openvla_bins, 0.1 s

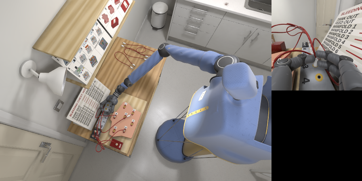R -292 193 1576, -58 80 -14, -80 -54 27, 1, tips 0 -15 159, 15 5 162, -15 12 160. Base. Camera 2438, 0 -38 -93

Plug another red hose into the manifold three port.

128 125 119 129 127 128 0 128 126 129 128 131 129 128 130 129 128 128 128
